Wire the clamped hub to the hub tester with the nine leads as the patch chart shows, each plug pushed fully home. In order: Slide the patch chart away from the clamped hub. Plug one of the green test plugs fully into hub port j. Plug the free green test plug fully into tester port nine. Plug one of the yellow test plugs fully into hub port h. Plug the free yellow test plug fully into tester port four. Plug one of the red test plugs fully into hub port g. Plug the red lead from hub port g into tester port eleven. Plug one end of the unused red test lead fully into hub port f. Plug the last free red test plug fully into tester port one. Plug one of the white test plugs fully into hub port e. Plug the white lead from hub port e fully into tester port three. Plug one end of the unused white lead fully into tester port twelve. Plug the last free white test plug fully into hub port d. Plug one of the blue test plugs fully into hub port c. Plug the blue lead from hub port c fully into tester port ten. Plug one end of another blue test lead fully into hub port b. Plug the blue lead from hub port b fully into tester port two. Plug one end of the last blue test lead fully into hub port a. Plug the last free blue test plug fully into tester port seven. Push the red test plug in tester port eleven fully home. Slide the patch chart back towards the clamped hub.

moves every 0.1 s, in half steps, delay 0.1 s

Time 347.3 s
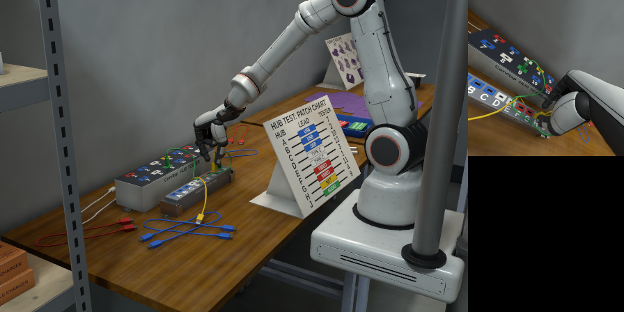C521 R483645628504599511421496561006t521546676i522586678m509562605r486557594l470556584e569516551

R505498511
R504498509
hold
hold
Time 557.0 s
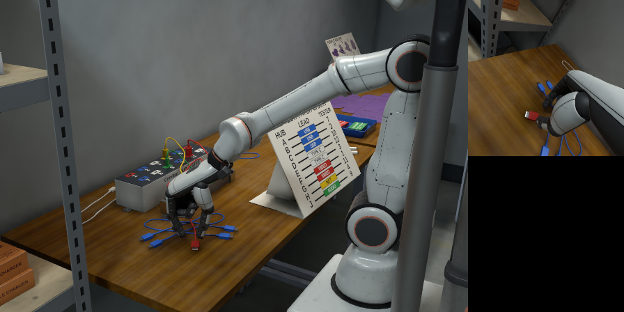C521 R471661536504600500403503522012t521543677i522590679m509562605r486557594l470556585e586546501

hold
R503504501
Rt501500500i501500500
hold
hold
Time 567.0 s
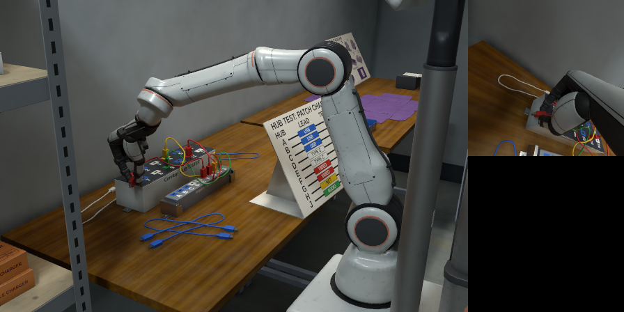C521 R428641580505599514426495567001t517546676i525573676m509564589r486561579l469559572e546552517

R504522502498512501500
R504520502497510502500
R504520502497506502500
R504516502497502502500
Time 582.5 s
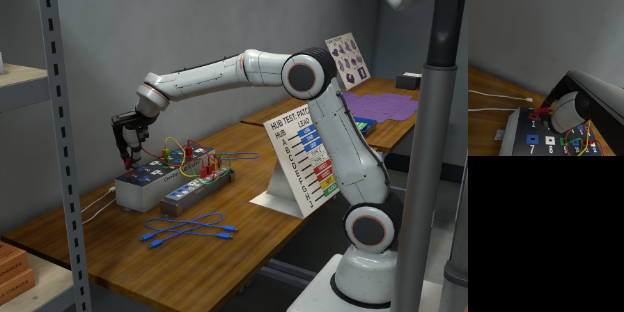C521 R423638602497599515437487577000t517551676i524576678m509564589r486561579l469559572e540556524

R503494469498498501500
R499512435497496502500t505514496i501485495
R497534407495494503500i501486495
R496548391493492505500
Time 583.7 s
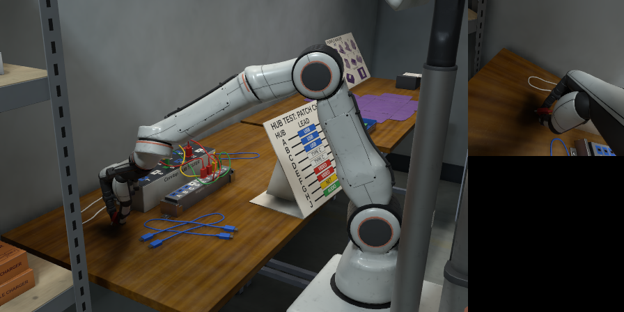C521 R421661558492600505431490571000t517550676i524576678m509564589r486561579l469559572e542553513

R504512502
R505508504
R505506504
R506506505
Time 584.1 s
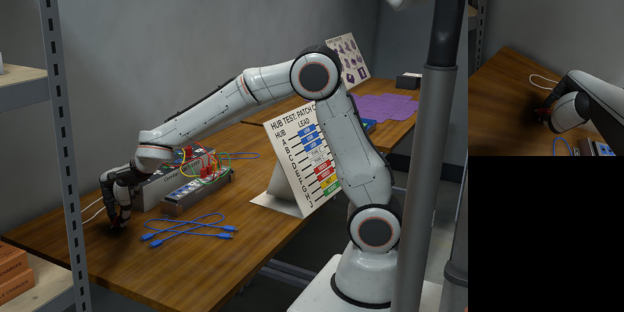C521 R421663558491599505430490571000t518550676i524576678m509564589r486561579l469559572e542554513

hold
hold
hold
R505504504t504513497i502489496m500500501r500499501l500500501
R505502504t503507498i500497498m500501505r500500504l501499502
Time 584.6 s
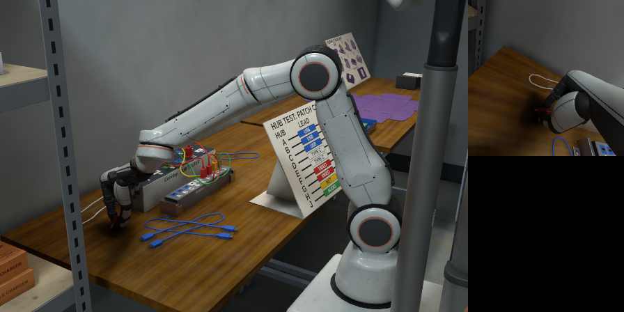C521 R421663558491600505431491571000t519550677i524576678m509564589r486561579l469559572e542554513

R505500504t503500500i499506500m500500510r500499508l501497507
Rt502497500i498508500m500498510r500497509l501497511
Rt502497500i499508500m500499507r500498506l501498509
Rt502496500i499505500r500499503
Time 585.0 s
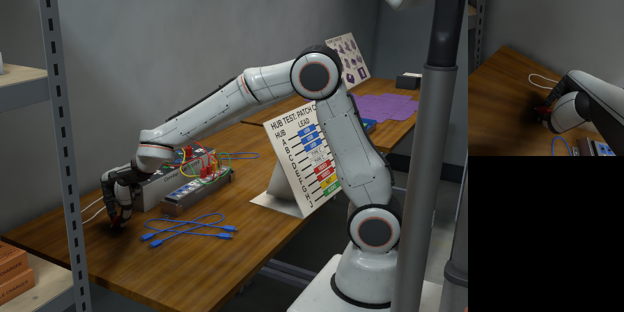C521 R421663559492600505431491571003t520549676i522584678m509563600r486558589l469556582e542554513

Ri500502500m499500503r500500503l501500502
Rm499500503r500500503
Ri500499500
Rt501498501m500499502r500499502
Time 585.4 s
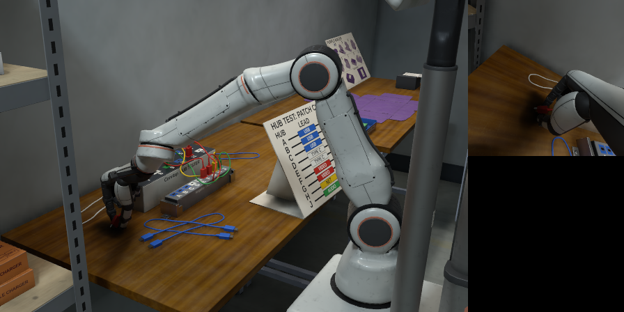C521 R421663559492600505431491571006t522548676i522586678m509563604r486558592l470556584e542554513

hold
hold
R502496499m500500501
R500494500502500499500t500497501
R497494499510498490500
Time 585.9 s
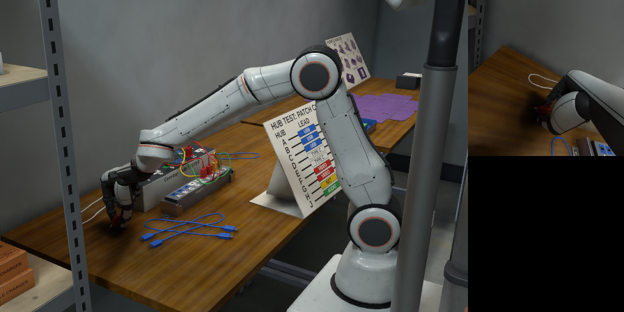C521 R421663559492600505430491571007t522546677i522586678m509562605r486557593l470556584e542554513

R494496499518498480500t499501500
R493498497522498475500
R493496497524498474500
R493498497522498475500
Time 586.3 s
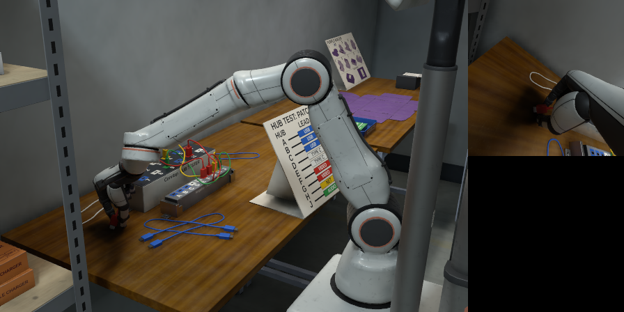C521 R420662559508598520428492569006t521547677i522585678m509562606r486557593l470556584e535557512

R493498497522498475500
R494500499524498474500
R496500498522498475500
R499500498513500487500
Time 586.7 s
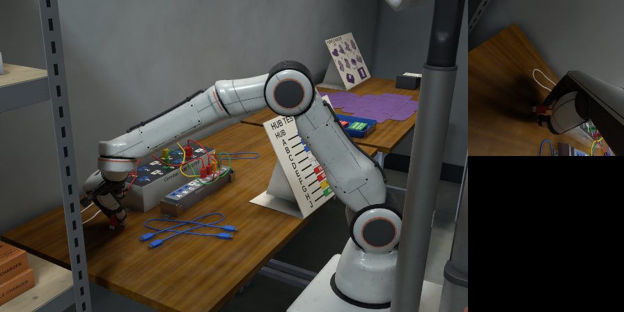C521 R420662560526590536426495567006t521547677i522585678m509562606r486557593l470556584e525563509

R500498500504500495500
hold
hold
Rt500504500i500497500
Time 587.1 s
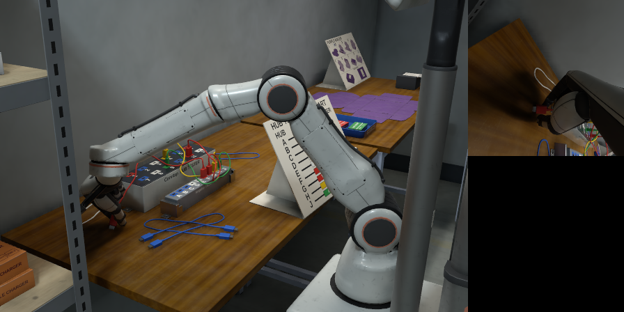C521 R419662560528588537426495567006t521547677i522585678m509562606r486557593l470556584e524564509

Rt500506500i500495500
Rt500506500i501495500
Rt500506500i501494500
Rt500501500i500498500
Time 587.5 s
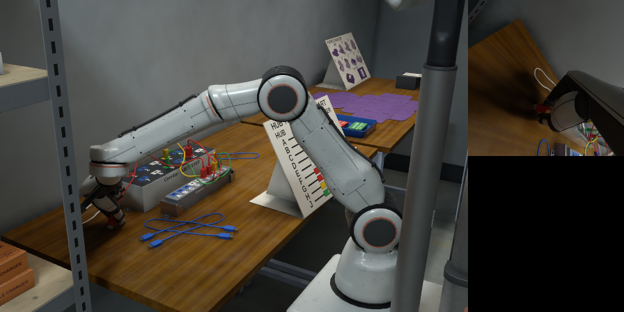C521 R419662560528588537426495567000t521552677i523581679m509562606r486557593l470556584e524564509

Rt500506498i500494498m500500499r500500499l500500499
Rt501511496i502490496m500499495r500500496l500500496
Rt501514495i502488495l501500496
Rm500500495r500500496l501501496
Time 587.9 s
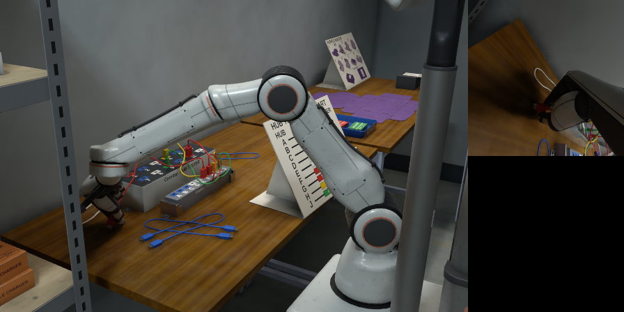C521 R419662560528588537426495567000t522558675i524575676m509561602r486557590l470556581e524564509

R503496501t501509497i501491497m500500495r500500496l501501496
R503494501t501510497i502490497r500501496
R503492501t500497502i499504502m500500507r500500506l500499506
Rt500501502i500501502m500500508
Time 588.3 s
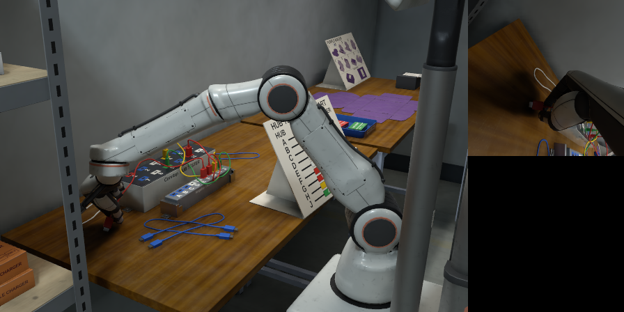C521 R419662560528588537426495567000t522558676i524575677m509561599r486557587l470556579e524564509

Rt500502501i500499501
Rt500502499i500499499l500500501
Rt501509497i501491497m500500498r500500498l500500498
R503494501t501512496i502488496m500499495r500500496l501500496
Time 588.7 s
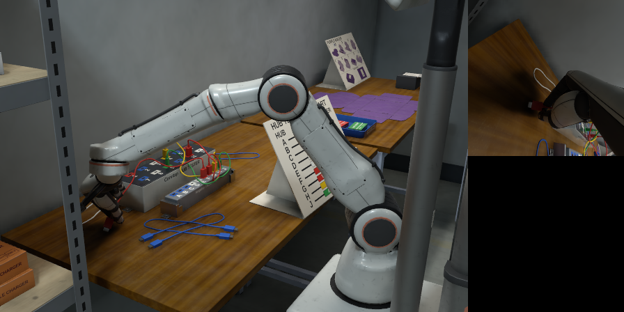C521 R419661560528588537426495567000t521558676i523576678m509562605r486557593l470555584e524563509

R503484501t501513496r500500496l501501496
R501480502m500500495r500500496l501501496
R501486502t501513496i502487496m500500495r500500496l501501496
R504496502502500499500t501515495i502485495r499500496
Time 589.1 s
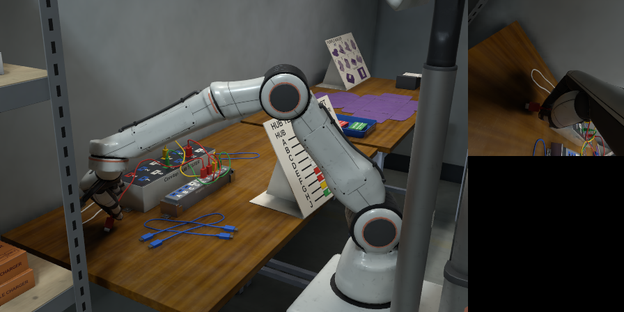C521 R419659560528589537426495567000t521559676i524575678m509561598r486557588l470556579e525563509

Ri502485494m500500496r499501496l500501497
Rm500500496r500501496l500501497
Rm500500496r500501496l500501497
Rm500501496r500501497l500501497
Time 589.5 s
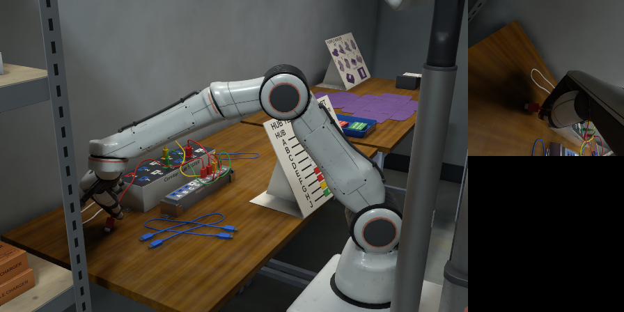C521 R420659560528588538426495567000t521559677i523574678m509561593r486558583l470558575e525563509

R503494498497498502500r499502498
R517478489487492509500m500502498r499502498l500501498
R534460479475486517500m500502498l500501499
R560460474471480517500r500502499
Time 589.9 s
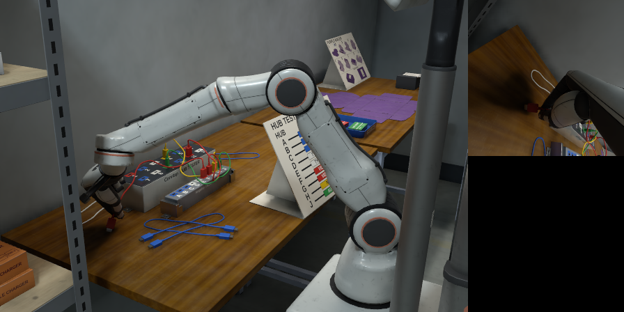C521 R422655557521593531422497563000t521559677i523574678m509564590r486560580l469559572e534557509

R581470469471476515500
R594480467472474512500r500501499
R597484468473472511500
R592490471478474507500
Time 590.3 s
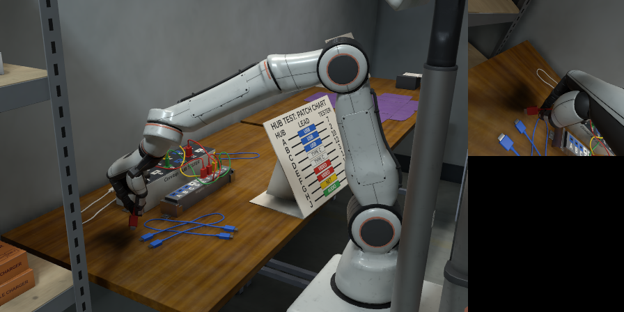C521 R440651549507599516411499546000t521559677i523574678m509564589r486561579l469559572e560547508

R586496477481476504500
R582504483482478502500
R583508487486478500500
R584510489488478501500
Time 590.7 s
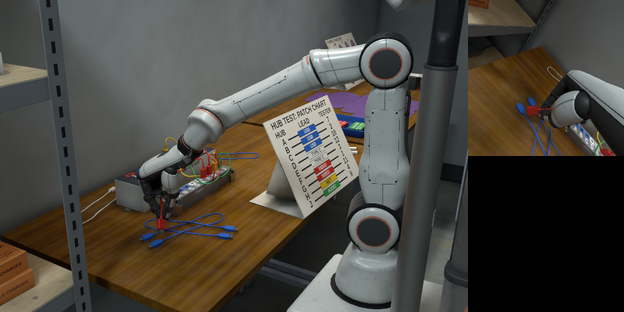C521 R458652545502600506405500530000t521559677i523574678m509564589r486561579l469559572e579545504

R576514491488480501500
R566520491490484500500
R545528491493490497500
R526536492496494498500
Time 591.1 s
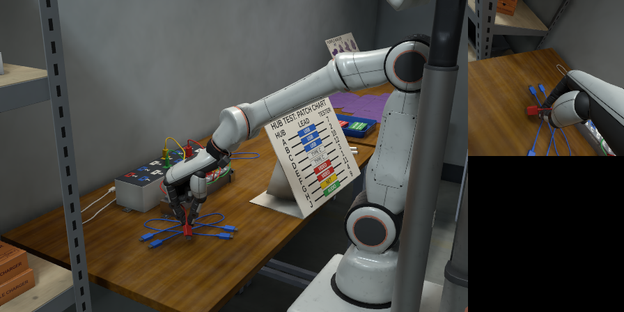C521 R472656542501600501402501518000t521559677i523574678m509564589r486561579l469559572e587546500

R511536495
R509532496
R506520498
R503510498
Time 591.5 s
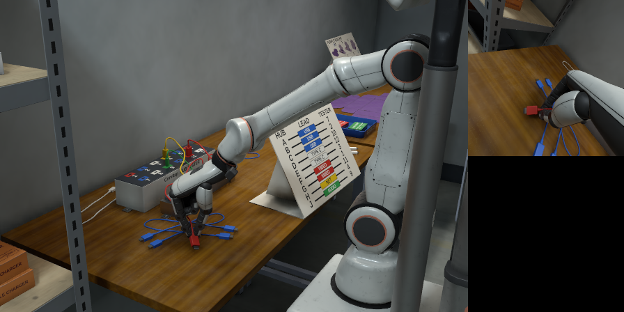C521 R473663541502600500402502517000t521559677i523574678m509564589r486561579l469559572e585546501

hold
hold
hold
hold
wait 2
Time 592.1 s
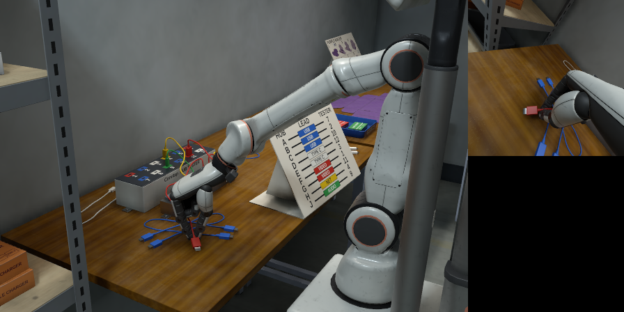C521 R473663541502600500402502517000t521559677i523574678m509564589r486561579l469559572e585546501

R498500501
hold
hold
hold
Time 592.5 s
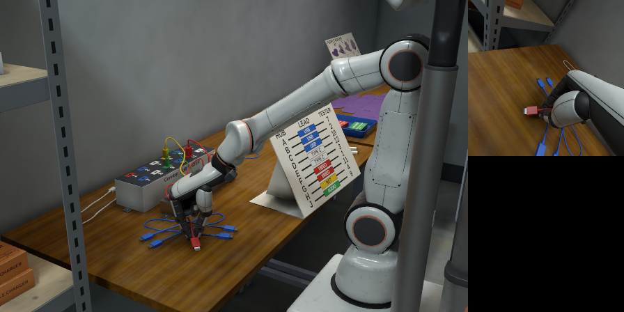C521 R473663541502600500402502517000t521559677i523574678m509564589r486561579l469559572e585546501

R503496501t502513496i502488496m500499501r500500501l501499501
Rt501501498i500499498m500498507r500497504l501499502
Rt501489500i499511500m500498512r500497507l501498506
R500502500t500485500i498515500m500499513r500497512l501498507
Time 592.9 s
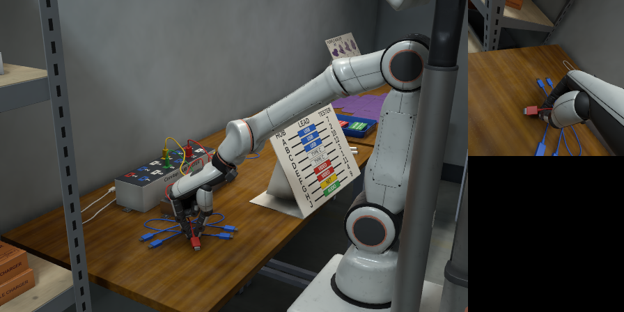C521 R473663541502600500402502517000t521557676i523577677m509562596r486558583l469558575e585546501

R500500500
Rt500493500
Rm500500502r500500503l500500502
R503500501l500500502
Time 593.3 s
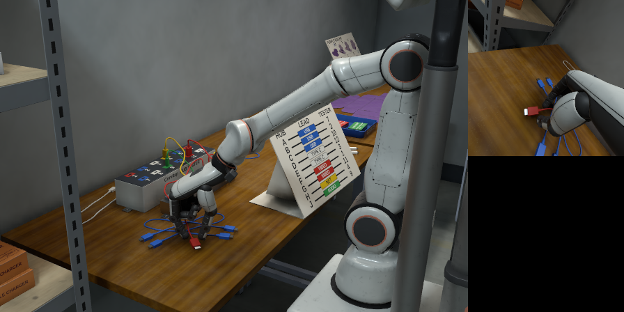C521 R473663541502600500402502517011t521544676i522589678m509562605r486557593l470557581e585546501

Rl500500502
R500498500l500500502
R500498500
Rl501499502
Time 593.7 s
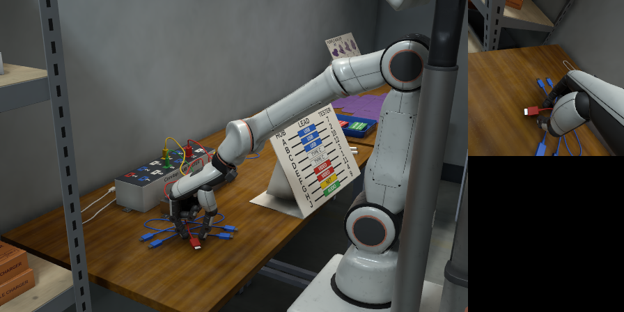C521 R473663541502600500402502517011t521544676i522590678m509562606r486557594l469557583e585546501

hold
R501500502
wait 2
R502480499
R500464500500496500500
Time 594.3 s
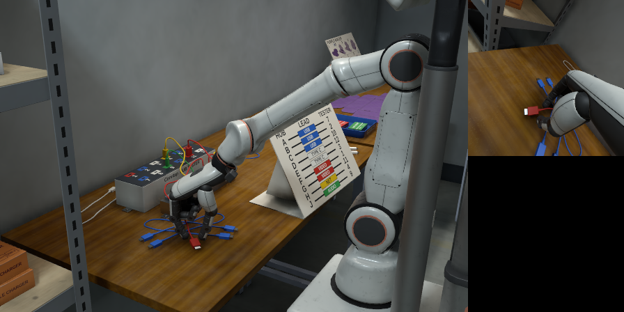C521 R473662541502600500402502517011t521544676i522590678m509562606r486557594l470556584e586546500

R493466500499480498500
R484480501501464497500
R479486502499456496500
R481492501498454497500
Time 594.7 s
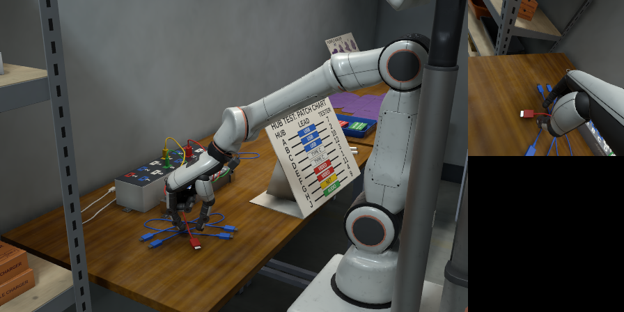C521 R470656541504600501400504495011t521544676i522590678m509562606r486557594l470556584e582546502

R484496501497460499500
R491500501497478499500
hold
hold
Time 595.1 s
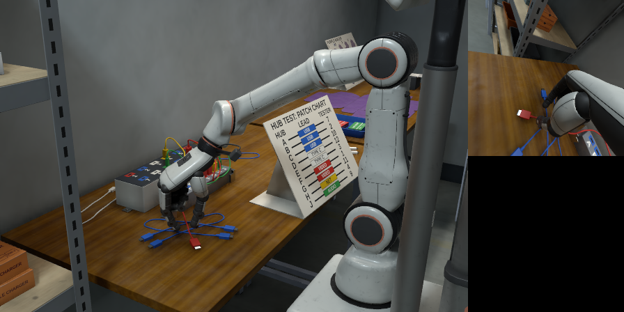C521 R468656541505600501403505476011t521544676i522590678m509562606r486557594l470556584e575545506

hold
hold
R505508489500502500500
R509516477501504502500
R512520472501506502500
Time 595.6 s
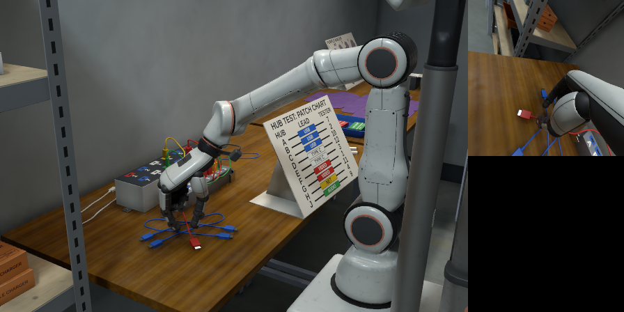C521 R469658540505600501403505477011t521544676i522590678m509562606r486557594l470556584e577545505

R512518475499504503500
R507518486499502503500
R502516496
hold
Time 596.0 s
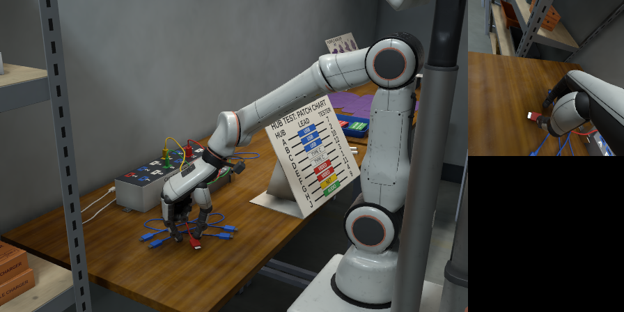C521 R470662535503600501402503480011t521544676i522590678m509562606r486557594l470556584e578545504

hold
hold
R504504502t500500501
R507504503
R509504503t500499501
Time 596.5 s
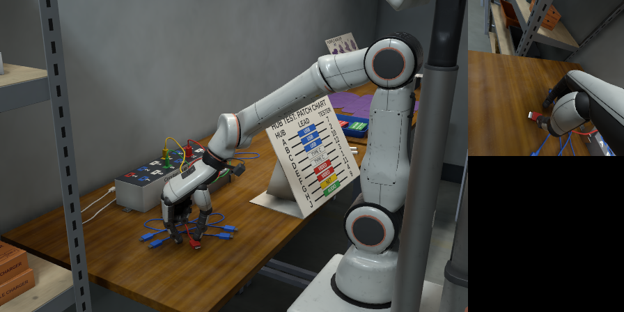C521 R470662536503600501402504480010t522545676i522590678m509562606r486557594l470556584e578545504

R511506505
R511506505t499496501
R511506505
Rt499495501
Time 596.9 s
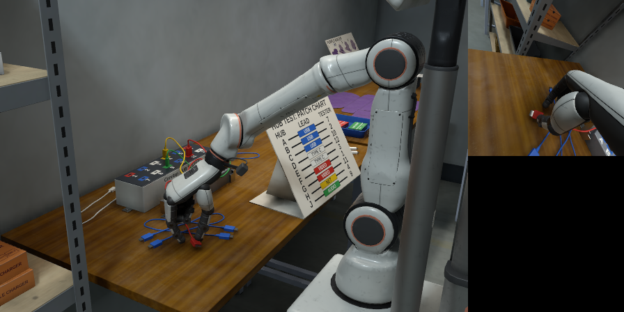C521 R472662536503600501402503480009t522546676i522590678m509562606r486557594l470556584e579545504

R504506502t499495501
Rt500496500
Rt500498500
hold
